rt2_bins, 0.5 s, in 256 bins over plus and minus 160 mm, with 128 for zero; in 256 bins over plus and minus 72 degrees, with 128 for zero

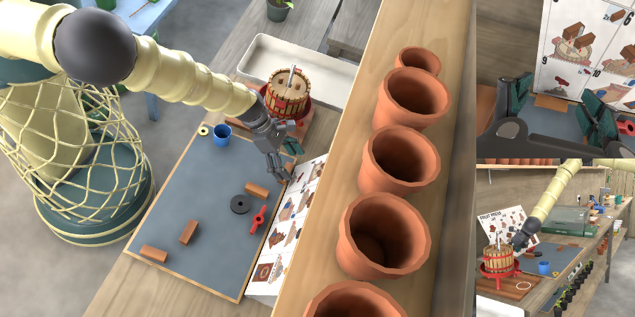R 853 125 75, 67 6 -74, 8 -100 0, 86. Base. Camera 962 -488 1010, -22 49 -84, 86 51 8

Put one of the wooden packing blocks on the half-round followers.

0 132 128 109 128 128 129 59 128 128 128
